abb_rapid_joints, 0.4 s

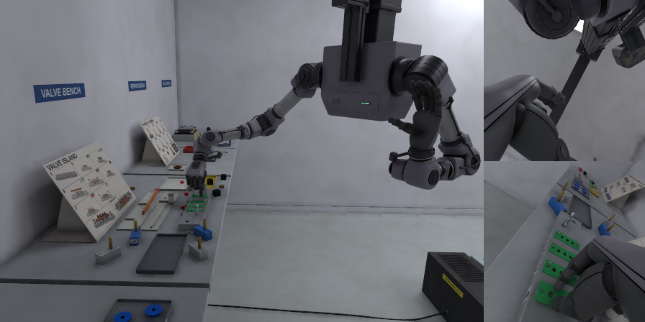R joints -3 49 88 80 -61 -52, 425 -478 55, -1 4 -100, 75 66 2, 2, tips 14 34 125, 21 56 126, 5 45 65, -12 42 57, -28 40 52. L joints -40 11 137 7 69 5, 244 277 483, 76 -17 62, 61 -13 -78, 96, tips 15 12 123, 26 -105 124, 5 -106 125, -16 -106 122, -40 -102 103. Torso joints 578. Base. Camera 1134 746 545, -59 -77 -24, -80 60 1
T_ROB_R: MoveAbsJ [-3.1,49.0,87.9,79.8,-60.8,-51.6], vmax, fine, tool0;
T_ROB_R: g_MoveTo 1.8;
T_ROB_R: Set_thumb [14.3,33.8,124.9];
T_ROB_R: Set_index [21.2,56.5,126.5];
T_ROB_R: Set_middle [5.0,44.7,64.6];
T_ROB_R: Set_ring [-11.7,42.1,57.4];
T_ROB_R: Set_little [-27.6,39.6,52.0];
T_ROB_L: MoveAbsJ [-40.1,11.4,137.4,7.4,68.8,4.6], vmax, fine, tool0;
T_ROB_L: g_MoveTo 96.0;
T_ROB_L: Set_thumb [15.0,12.0,123.1];
T_ROB_L: Set_index [25.9,-105.5,124.4];
T_ROB_L: Set_middle [5.0,-106.2,125.3];
T_ROB_L: Set_ring [-16.1,-106.3,121.7];
T_ROB_L: Set_little [-39.7,-102.1,103.2];
Set_torso [578.2];
Set_base [0.0,0.0,0.0];

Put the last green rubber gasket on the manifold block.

T_ROB_R: MoveAbsJ [-2.5,47.8,86.4,79.2,-61.0,-53.0], vmax, fine, tool0;
T_ROB_R: g_MoveTo 0.0;
T_ROB_R: Set_thumb [15.8,43.4,122.6];
T_ROB_R: Set_index [20.1,46.5,122.8];
T_ROB_R: Set_ring [-11.5,41.3,58.2];
T_ROB_R: Set_little [-27.2,38.9,52.6];
T_ROB_L: MoveAbsJ [-40.0,11.2,137.4,7.3,68.8,4.7], vmax, fine, tool0;
T_ROB_L: Set_thumb [15.0,11.9,123.1];
T_ROB_L: Set_index [25.9,-105.4,124.4];
Set_base [0.2,0.0,0.0];
